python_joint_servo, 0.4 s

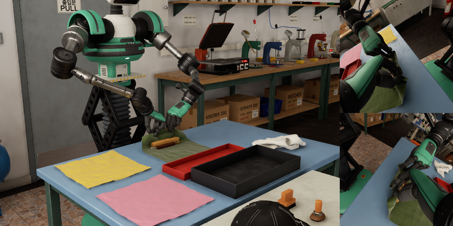R joints 52 54 -82 93 107 -52 -58, 368 -145 63, -21 3 -98, 14 99 0, 0, tips 15 43 122, 23 55 125, 6 54 124, -10 43 56, -22 42 51. L joints 48 20 -70 74 89 -66 -55, 388 -30 64, -20 2 -98, 13 99 -1, 0, tips 16 -43 122, 24 -55 125, 5 -54 124, -10 -43 56, -22 -41 51. Torso joints 399. Base. Camera 1519 -1347 555, -64 73 -23, 76 65 -1
right.servo_j([0.905, 0.936, -1.432, 1.616, 1.860, -0.902, -1.004])
right.gripper.move(0.000)
right.move_thumb(0.015, 0.043, 0.122)
right.move_index(0.023, 0.055, 0.125)
right.move_middle(0.006, 0.054, 0.124)
right.move_ring(-0.010, 0.043, 0.056)
right.move_little(-0.022, 0.042, 0.051)
left.servo_j([0.836, 0.357, -1.227, 1.292, 1.551, -1.156, -0.962])
left.gripper.move(0.000)
left.move_thumb(0.016, -0.043, 0.122)
left.move_index(0.024, -0.055, 0.125)
left.move_middle(0.005, -0.054, 0.124)
left.move_ring(-0.010, -0.043, 0.056)
left.move_little(-0.022, -0.041, 0.051)
torso.move(0.399)
base.move(0.000, 0.000, 0.000)

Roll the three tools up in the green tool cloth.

right.servo_j([0.928, 0.827, -1.398, 1.411, 1.942, -1.032, -1.070])
right.move_thumb(0.016, 0.052, 0.118)
right.move_index(0.022, 0.049, 0.123)
right.move_middle(0.006, 0.051, 0.123)
right.move_little(-0.021, 0.041, 0.052)
left.servo_j([0.894, 0.220, -1.200, 1.016, 1.618, -1.251, -1.063])
left.move_thumb(0.016, -0.051, 0.119)
left.move_index(0.023, -0.049, 0.123)
left.move_middle(0.005, -0.049, 0.122)
left.move_little(-0.021, -0.041, 0.051)
